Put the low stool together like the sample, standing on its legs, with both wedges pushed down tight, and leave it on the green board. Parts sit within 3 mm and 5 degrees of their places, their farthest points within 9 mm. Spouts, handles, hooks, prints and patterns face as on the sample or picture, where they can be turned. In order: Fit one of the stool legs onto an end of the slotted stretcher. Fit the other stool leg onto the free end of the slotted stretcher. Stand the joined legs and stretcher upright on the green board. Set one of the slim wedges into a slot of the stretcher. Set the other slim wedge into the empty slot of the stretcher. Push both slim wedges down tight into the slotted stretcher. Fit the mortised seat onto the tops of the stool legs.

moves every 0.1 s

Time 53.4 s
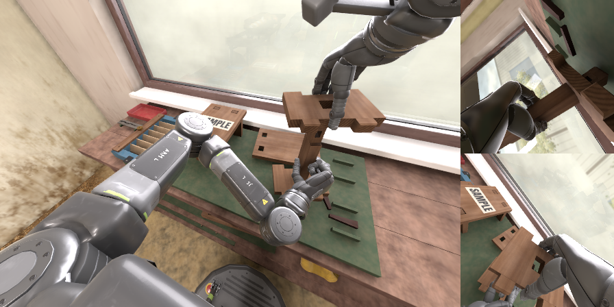C547 R545545320507600499509500600088t516495625i520598625m504598625r487598622l472592608e603513249 L551591321509504599401506509020t514477624i523442626m503442624r490457556l479463554e470567328

R496508498500500497500
R499508499
R500510499
R500512499
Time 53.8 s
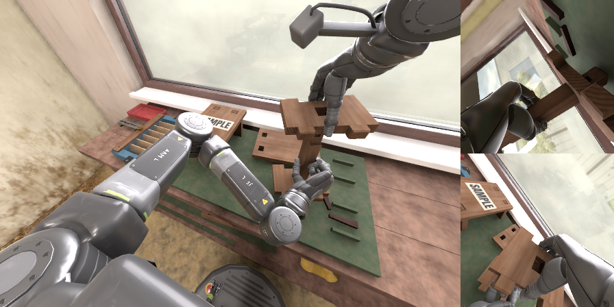C547 R545549319509600500509499600088t516495625i520598625m504598625r487598622l472592608e603514250 L551591321509504599401506509020t514477624i523442626m503442624r490457556l479463554e470567328

R501515499e504504499
R501520499
R502523499
R502525499
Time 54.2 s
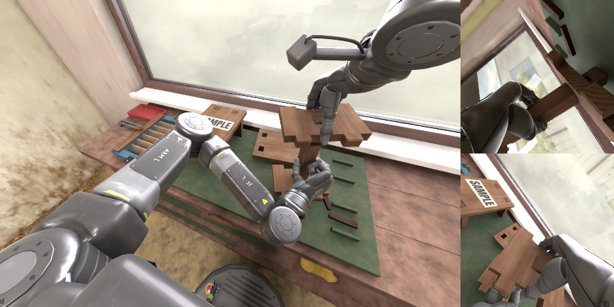C547 R546555320509600500509499600088t516495625i520598625m504598625r487598622l472592608e604516251 L551591321509504599401506509020t514477624i523442626m503442624r490457556l479463554e470567328

R502525499
R501525499
R501521498
R501517498
